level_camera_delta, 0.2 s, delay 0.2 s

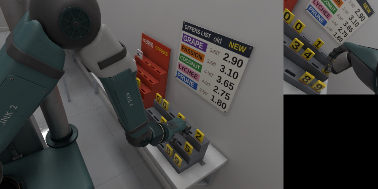R 156 543 468, 36 91 22, 78 -42 47, 21, tips 15 29 124, 24 64 125, 7 65 125. Base. Camera 688, 1 60 80, 100 -2 0

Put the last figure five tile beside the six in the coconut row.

R500500500500500500500t500499500i500500500m500500500 B540500500
